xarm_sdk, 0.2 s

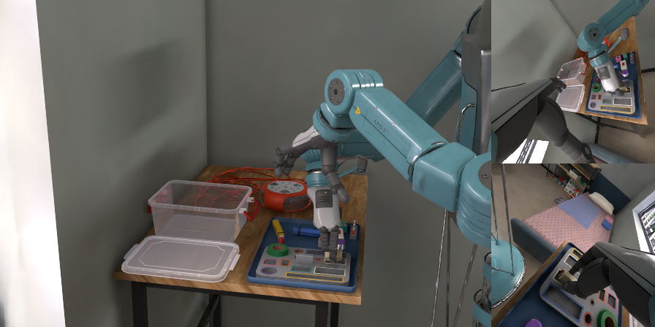R 370 58 37, -12 -17 -98, -3 99 -17, 6, tips 15 32 124, 15 62 125, 7 45 63. L 405 216 225, 0 0 -100, -71 71 0, 96, tips 15 36 106, 21 -129 107, 4 -130 108. Base. Camera 320 1250 598, 18 -94 -30, -98 -19 1
right.set_servo_cartesian([369.7, 58.2, 36.7, -170.4, -7.2, -179.4])
right.set_gripper_position(55)
right.move_thumb(15.1, 32.2, 124.3)
right.move_index(15.4, 62.0, 124.9)
right.move_middle(6.6, 44.8, 62.9)
left.set_servo_cartesian([405.2, 216.3, 224.6, -179.9, 0.1, -135.0])
left.set_gripper_position(850)
left.move_thumb(15.0, 36.3, 105.9)
left.move_index(21.1, -129.4, 107.1)
left.move_middle(4.0, -130.5, 108.0)
base.move(0.0, 0.0, 0.0)

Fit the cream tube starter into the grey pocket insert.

right.set_servo_cartesian([371.3, 60.3, 35.6, -171.7, -6.4, -179.2])
right.set_gripper_position(0)
right.move_thumb(16.3, 47.2, 119.6)
right.move_index(17.7, 47.3, 120.0)
right.move_middle(6.5, 44.9, 63.0)
left.move_thumb(14.8, 36.7, 106.6)
left.move_middle(4.0, -130.5, 107.9)
